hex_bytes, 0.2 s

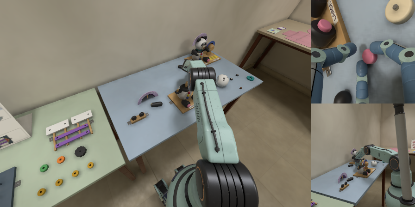R 351 657 868, 53 61 59, -40 79 -46, 24, tips 0 -20 146, 19 9 146, -19 8 146. Base. Head -31 52. Camera 675, 0 79 62, 100 0 0

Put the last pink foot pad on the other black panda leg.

7F77E47E2800800800D68800800800800800800800800800800800800800800
